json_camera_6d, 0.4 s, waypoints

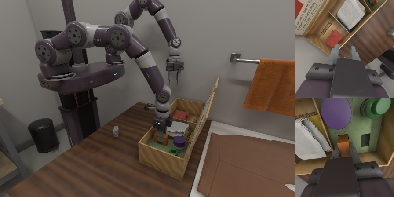R 67 185 683, 1 91 41, -46 37 -81, 30. L 158 -92 834, 3 98 21, -100 5 -7, 37. Base. Camera 532, -1 -91 -41
{"right": {"position": [0.067, 0.185, 0.683], "rotation": [0.887, 0.183, -0.424, -0.462, 0.366, -0.808], "gripper": 0.030}, "left": {"position": [0.158, -0.092, 0.834], "rotation": [0.081, 0.205, -0.975, -0.996, 0.045, -0.074], "gripper": 0.037}, "base": [0.000, 0.000, 0.000]}

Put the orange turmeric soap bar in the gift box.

{"right": {"position": [0.067, 0.195, 0.687], "rotation": [0.887, 0.182, -0.425, -0.462, 0.366, -0.808], "gripper": 0.027}, "left": {"position": [0.159, -0.091, 0.833], "rotation": [0.081, 0.205, -0.975, -0.996, 0.045, -0.074], "gripper": 0.037}, "base": [0.000, 0.000, 0.000]}
